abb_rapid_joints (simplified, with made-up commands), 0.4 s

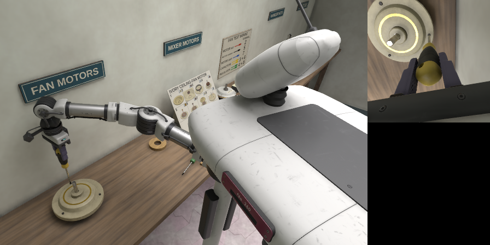R joints -29 100 -89 45 -84 98 -46, 664 532 223, 0 -1 -100, 86 50 -1, 33. Torso joints 648. Base. Camera -200 433 919, 73 -38 -57, -43 -90 5
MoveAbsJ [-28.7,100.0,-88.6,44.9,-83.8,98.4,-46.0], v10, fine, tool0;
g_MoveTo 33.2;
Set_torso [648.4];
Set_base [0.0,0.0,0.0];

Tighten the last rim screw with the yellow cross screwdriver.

MoveAbsJ [-29.2,100.6,-88.9,43.9,-83.2,99.3,-33.0], v20, fine, tool0;
g_MoveTo 23.6;
